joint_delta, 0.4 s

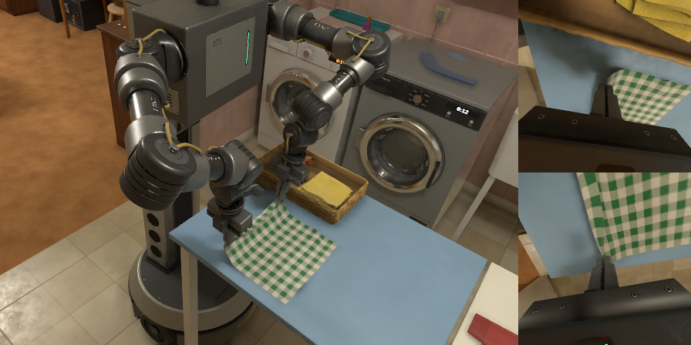R joints 91 45 -122 133 -60 -17 87, 343 -266 73, -4 10 -99, 100 -8 -5, 2. L joints 92 -3 -117 110 -52 -8 -76, 361 -36 74, -6 -19 -98, 99 -9 -5, 2. Torso joints 778. Base. Camera 769 -894 903, -39 68 -62, 83 55 9

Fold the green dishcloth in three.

R501499500499499502501501 L500503499498501503494498
